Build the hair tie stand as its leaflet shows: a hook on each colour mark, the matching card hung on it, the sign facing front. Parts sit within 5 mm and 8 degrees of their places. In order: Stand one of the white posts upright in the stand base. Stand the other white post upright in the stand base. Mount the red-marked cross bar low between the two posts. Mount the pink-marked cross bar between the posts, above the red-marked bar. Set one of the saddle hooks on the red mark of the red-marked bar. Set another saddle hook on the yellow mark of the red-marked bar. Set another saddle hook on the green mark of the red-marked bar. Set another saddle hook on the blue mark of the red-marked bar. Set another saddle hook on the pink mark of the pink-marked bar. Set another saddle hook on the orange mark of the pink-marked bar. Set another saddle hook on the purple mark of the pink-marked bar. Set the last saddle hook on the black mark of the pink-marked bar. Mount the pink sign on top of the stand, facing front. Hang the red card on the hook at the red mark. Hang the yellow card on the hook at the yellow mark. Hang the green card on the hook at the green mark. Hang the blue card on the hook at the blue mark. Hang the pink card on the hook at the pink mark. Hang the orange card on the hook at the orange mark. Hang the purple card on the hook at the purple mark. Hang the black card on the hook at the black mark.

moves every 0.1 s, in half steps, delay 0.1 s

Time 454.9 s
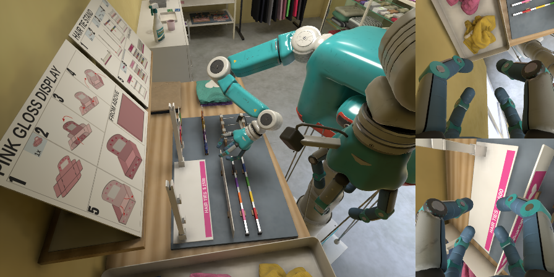C546 R510673395431572494561555443041t500472623i528500623m500527623r472500623e507624458 L543578294500600500444500583042t500528623i528500623m500472623r472500623e610550282

R541508473468542474500
R539508474470542473500
R539508472470544473500e522538479
R537508472474546473500e509518474
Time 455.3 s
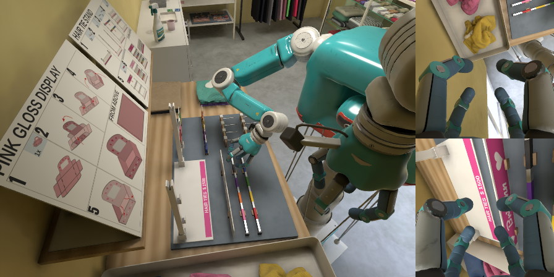C546 R519676389445584495546525415041t500472623i528500623m500527623r472500623e512634454 L543578294500600500444500583042t500528623i528500623m500472623r472500623e610550282

R536508474476546474500e498500470
R532506475476548474500e490488471
R530508476478548474500e489484476
R526508478483550475500e487480478
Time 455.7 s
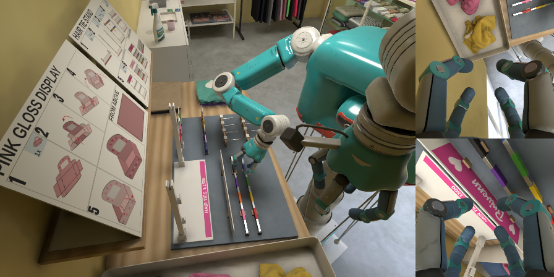C546 R527678383462592496515503401041t500472623i528500623m500527623r472500623e513636448 L543578294500600500444500583042t500528623i528500623m500472623r472500623e610550282

R525508481485552475500e488480482
R523510483487552474500e491486487
R520510486490552473500e497496495
R514508489492552473500e507512503
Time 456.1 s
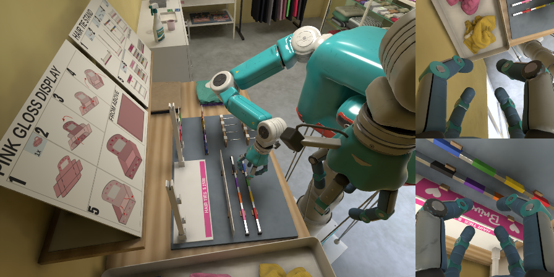C546 R532681379480598498476493403041t500472623i528500623m500527623r472500623e510632444 L543578294500600500444500583042t500528623i528500623m500472623r472500623e610550282

R511512492495552475500e514524509
R509534494496546478500
R505554497496538482500
R504554499500522490500
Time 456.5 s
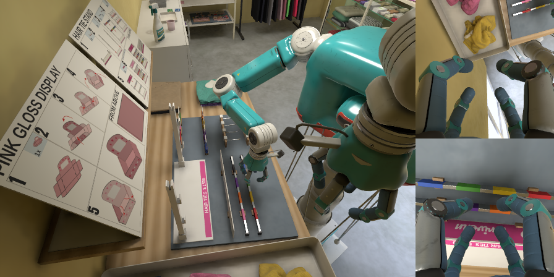C546 R534687377497600499442498418041t500472623i528500623m500527623r472500623e513636445 L543578294500600500444500583042t500528623i528500623m500472623r472500623e610550282

R502542500499508496500
R500522502
R500506502
hold
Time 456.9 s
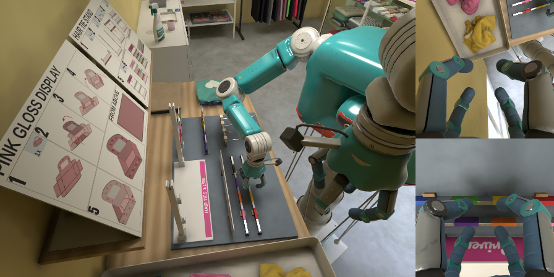C546 R535695376501600499437500423041t500472623i528500623m500527623r472500623e516641447 L543578294500600500444500583042t500528623i528500623m500472623r472500623e610550282

hold
R502514500500500502500t500504500i496500500m500497500r505500500
R500532500t500505500m500496500
R500544500500500502500i495500500r506500499
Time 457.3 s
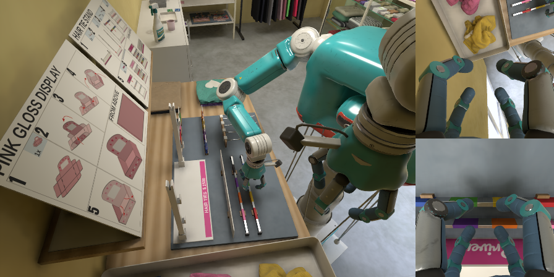C546 R535697376500600499437499423038t500474623i526500623m500526623r474500623e517642447 L543578294500600500444500583042t500528623i528500623m500472623r472500623e610550282

R502548500t500504500i495500500m500496500
R502540500500500502500t500503499i495500499m500496499r506500498
R500528502t500510496i486500494m500486494r515500494
R500512502t500502499i497500499m500497499r502500499
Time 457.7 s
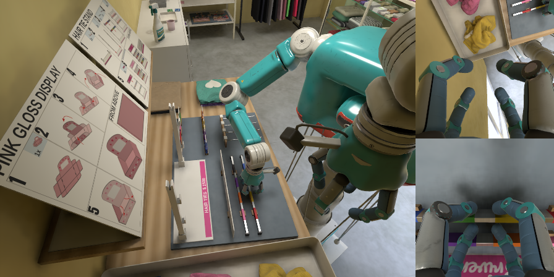C546 R534707376499600499437499423028t500479622i520500622m500521622r481500622e520645447 L543578294500600500444500583042t500528623i528500623m500472623r472500623e610550282

Rt500506498i491500497m500492497r507500497
R502498500t500496502i506500503m500506503r493500503
Rt500496502
Rt500499502i506500503m500502503r498500503
